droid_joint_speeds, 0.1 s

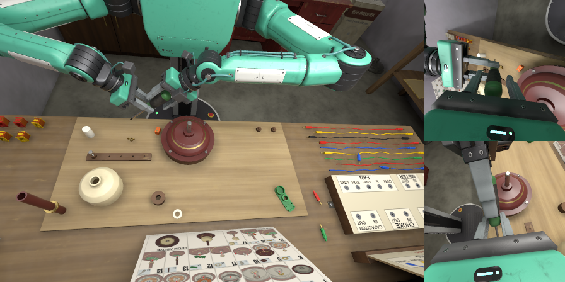R joints 73 65 -74 134 -78 57 -27, 413 -130 163, 0 67 -74, 100 0 1, 26. L joints 99 27 -99 125 84 -37 103, 413 -100 189, 1 -71 -70, 0 70 -71, 56. Torso joints 575. Base. Camera 848 -26 694, -49 16 -86, 6 99 15

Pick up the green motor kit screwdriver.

[0.00, 0.00, 0.00, 0.00, 0.00, 0.00, 0.00, 1.00, 0.00, 0.00, 0.00, 0.00, 0.00, 0.00, 0.00, 0.49, 0.000, 0.000, 0.000, 0.00]
